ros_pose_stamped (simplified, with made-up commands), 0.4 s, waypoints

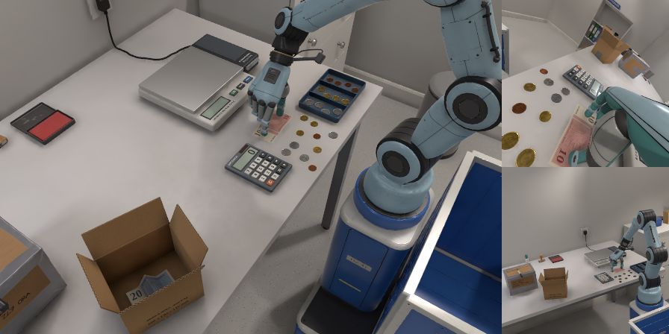R 616 42 17, -1 0 -100, -7 100 0, 49, tips 18 10 148, 18 101 149, 7 52 89, -12 48 79, -25 47 71. Camera 181 830 850, 35 -55 -75, -83 -55 1
pose: {position: {x: 0.6165, y: 0.0423, z: 0.0171}, orientation: {x: 0.033, y: -0.999, z: 0.000, w: 0.003}}
gripper: {position: 0.0485}
thumb: {thumb_x: 0.0180, thumb_y: 0.0102, thumb_z: 0.1480}
index: {index_x: 0.0181, index_y: 0.1009, index_z: 0.1490}
middle: {middle_x: 0.0072, middle_y: 0.0520, middle_z: 0.0886}
ring: {ring_x: -0.0117, ring_y: 0.0481, ring_z: 0.0789}
little: {little_x: -0.0253, little_y: 0.0466, little_z: 0.0707}

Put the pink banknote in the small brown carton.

pose: {position: {x: 0.6165, y: 0.0422, z: 0.0140}, orientation: {x: 0.033, y: -0.999, z: 0.001, w: 0.003}}
gripper: {position: 0.0283}
thumb: {thumb_x: 0.0180, thumb_y: 0.0177, thumb_z: 0.1479}
index: {index_x: 0.0180, index_y: 0.0939, index_z: 0.1490}
middle: {middle_x: 0.0069, middle_y: 0.0521, middle_z: 0.0880}
little: {little_x: -0.0249, little_y: 0.0466, little_z: 0.0704}
